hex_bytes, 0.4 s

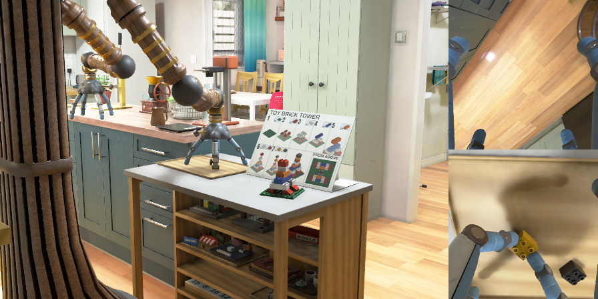R -38 495 2258, 0 100 0, 5 0 100, 25, tips 0 -23 177, 126 0 171, 0 22 176, -125 0 172. L -685 342 2753, 0 100 0, 64 0 -77, 195, tips 0 110 179, 110 0 179, 0 -110 179, -110 0 179. Base. Camera 529, 0 19 98, 100 0 0

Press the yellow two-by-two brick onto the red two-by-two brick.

7EB7AB3DE7FB801815F1B80080080079880083D80080080085D800832800800800800800800000800800800800800800800800800800800800800800800
